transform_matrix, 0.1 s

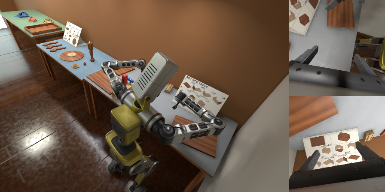R 482 -49 950, 63 15 -76, -22 98 0, 110. L 347 211 1018, 12 -57 -81, -98 -21 0, 110. Base. Camera -398 -457 1780, 53 53 -66, 76 -65 9
right matrix: -0.744 -0.221 0.631 0.482 -0.166 0.975 0.147 -0.049 -0.648 0.005 -0.762 0.950; gripper: 0.110
left matrix: 0.174 -0.977 0.125 0.347 -0.794 -0.214 -0.569 0.211 0.582 0.000 -0.813 1.018; gripper: 0.110
base: 0.000 0.000 0.000

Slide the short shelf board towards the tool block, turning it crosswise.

right matrix: -0.783 -0.169 0.598 0.488 -0.123 0.985 0.118 -0.069 -0.610 0.019 -0.792 0.955
left matrix: 0.185 -0.975 0.124 0.345 -0.813 -0.223 -0.537 0.197 0.552 -0.002 -0.834 1.002
